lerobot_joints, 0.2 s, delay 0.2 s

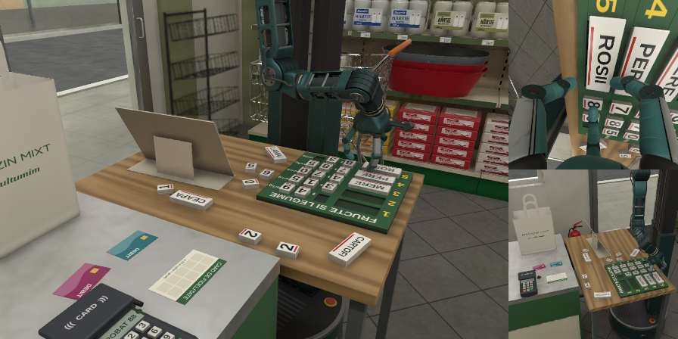R joints -86 2 98 45 -97 108, 10 299 45, -11 -11 -99, 97 -22 -8, 60, tips 0 -38 153, 33 19 152, -33 19 153. Torso joints 811. Base. Camera 1018 752 500, -69 -59 -42, -65 76 0
{"j1.pos": -85.8, "j2.pos": 1.8, "j3.pos": 98.3, "j4.pos": 45.5, "j5.pos": -97.0, "j6.pos": 108.1, "grip.pos": 40, "thumb_x.pos": 0.0, "thumb_y.pos": -37.9, "thumb_z.pos": 152.7, "index_x.pos": 33.2, "index_y.pos": 19.2, "index_z.pos": 152.3, "middle_x.pos": -33.0, "middle_y.pos": 19.0, "middle_z.pos": 152.8, "t1.pos": 811.3, "forward.pos": 0.0, "left.pos": 0.0, "turn_left.pos": 0.0}

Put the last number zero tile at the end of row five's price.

{"j1.pos": -86.0, "j2.pos": 1.8, "j3.pos": 99.8, "j4.pos": 45.7, "j5.pos": -97.8, "j6.pos": 109.3, "grip.pos": 40, "thumb_x.pos": 0.0, "thumb_y.pos": -38.0, "thumb_z.pos": 152.6, "index_x.pos": 33.1, "index_y.pos": 19.5, "index_z.pos": 152.2, "middle_x.pos": -32.9, "middle_y.pos": 19.5, "middle_z.pos": 152.7, "t1.pos": 811.3, "forward.pos": 0.0, "left.pos": 0.0, "turn_left.pos": 0.0}
